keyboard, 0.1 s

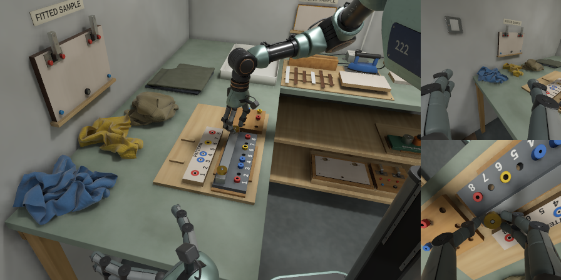R 106 561 834, 0 100 0, -72 0 -70, 34, tips 0 -26 146, 12 25 146, -12 25 147. L -98 406 277, -71 7 70, 70 5 71, 126, tips 0 75 145, 12 -74 147, -12 -74 147. Base. Camera 635, 2 60 80, 100 -3 0

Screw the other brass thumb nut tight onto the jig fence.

R> q12 x1
